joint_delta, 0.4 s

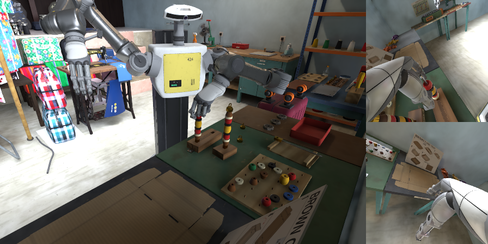R joints 30 147 -46 117 -33 34 162, 423 -473 1079, 0 0 -100, 100 0 0, 104, tips 9 -10 133, 25 112 135, 7 113 135, -11 113 131. L joints 73 36 -52 117 80 -71 33, 532 -80 947, -20 -10 -97, -45 89 1, 20, tips 15 -25 122, 17 -77 124, 7 -46 75, -11 -44 67. Torso joints 583. Base. Camera 1236 -409 1305, -84 31 -44, 34 94 1

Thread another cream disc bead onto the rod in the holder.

L503506508459524500453501t500500500i500500500m500499505r500500505 B500500500
